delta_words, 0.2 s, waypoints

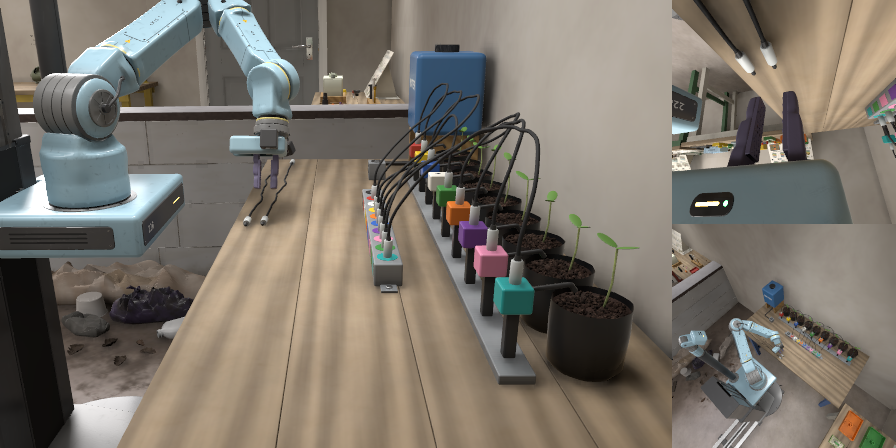R -126 280 1103, -2 92 -39, 100 1 -4, 19. Base. Camera 359, 0 31 95, 100 1 0

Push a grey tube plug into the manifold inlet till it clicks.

R left 7 down 12 near 7 tipnear 5 B500500500
